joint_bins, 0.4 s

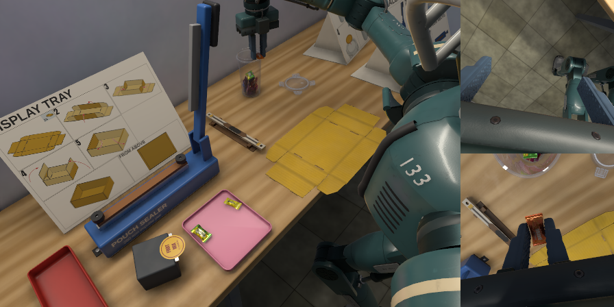R joints 105 67 -84 83 -86 109 -111, 460 -442 198, 0 1 -100, -78 -62 -1, 19. L joints 1 105 9 112 108 -94 24, 348 423 169, 0 0 -100, 0 -100 0, 110. Torso joints 312. Base. Camera 244 371 630, 28 -65 -71, -95 -30 -9

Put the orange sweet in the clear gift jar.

130 101 117 43 110 120 69 22 129 127 127 129 127 128 128 255 130 128 128 128
